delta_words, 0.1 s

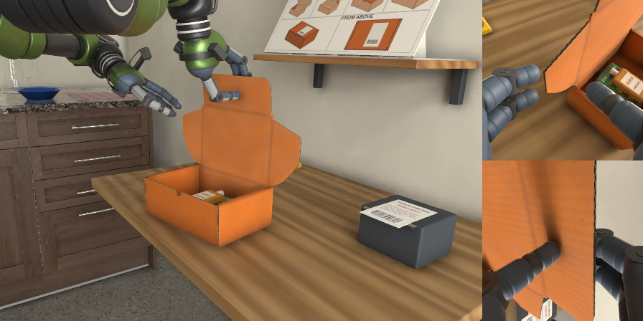R -5 74 815, 54 62 57, 43 -78 45, 6, tips 0 -11 143, 12 12 145, -12 12 145. L -161 133 927, 83 56 -5, -6 0 -100, 40, tips 0 29 145, 12 -28 147, -12 -28 146. Base. Camera 1135, 1 26 97, 100 -3 0

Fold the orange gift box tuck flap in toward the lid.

R left 13 down 13 near 14 tipaway 8 tipright 8 close 6t500506497i500493498m500493497 L right 0 open 1t500501500i500501499m500500500 B500500500
